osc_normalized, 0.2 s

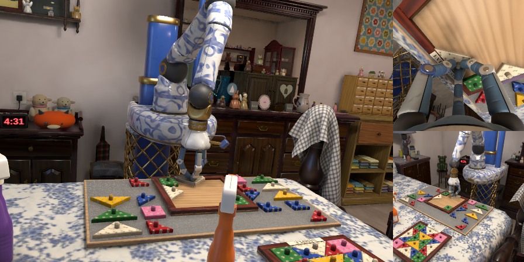R 404 -11 42, 1 0 -100, 45 -89 0, 10, tips 0 -14 147, 11 6 147, -11 6 147. Base. Camera 1343 -388 388, -91 36 -20, 35 93 10

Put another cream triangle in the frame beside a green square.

[0.000, 0.000, 0.000, 0.000, 0.000, 0.000, 0.80, 0.000, -0.021, -0.004, 0.012, 0.005, -0.003, -0.007, 0.006, -0.006, 0.000, 0.000, 0.000]
